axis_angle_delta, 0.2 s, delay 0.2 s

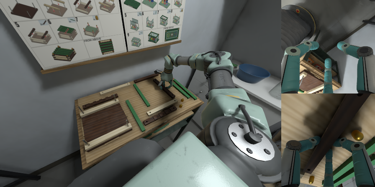R 490 -556 157, 1 0 -100, -7 -100 0, 28, tips 0 -28 146, 15 11 144, -15 12 144. L 301 401 297, 0 0 -100, 29 96 0, 49, tips 0 33 147, 28 -17 146, -28 -16 147. Base. Head -34 46. Camera 91 -46 716, 57 -39 -72, -57 -82 0

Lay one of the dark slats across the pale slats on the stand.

right position: 0.0 0.5 2.1; gripper: 0.4; thumb: 0.0 2.3 -1.0; index: -1.6 -1.6 -1.0; middle: 1.6 -1.4 -0.9
left position: 0.0 0.0 0.0; gripper: 4.9; thumb: 0.0 0.1 0.0; index: 0.0 0.0 0.1; middle: 0.0 0.0 0.0
base: 0.0 0.0 0.0
head: 0.1 -0.1
